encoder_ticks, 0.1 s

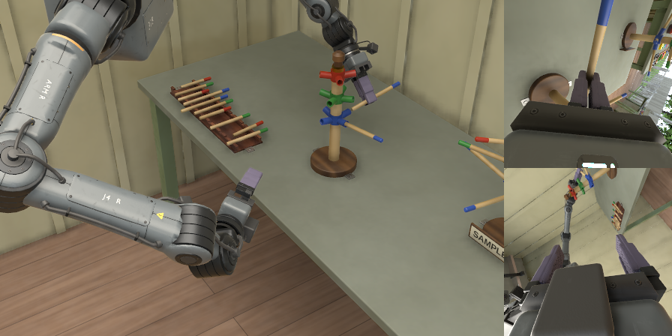R joints -35 72 6 105 -47 57 126, 309 -307 331, 11 98 -18, -33 -14 -93, 94. L joints 59 62 -101 80 -12 16 -37, 548 348 170, 47 -52 -71, 36 -62 70, 10. Torso joints 539. Base. Camera 494 -1316 1156, -13 79 -59, 99 14 -3
1654,2872,2120,3242,1518,2695,3477,94,2723,2758,902,2958,1917,2232,1628,10,539,0,0,2048

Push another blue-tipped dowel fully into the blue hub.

1653,2872,2121,3242,1518,2695,3477,94,2716,2764,902,2978,1923,2216,1627,0,539,0,0,2048
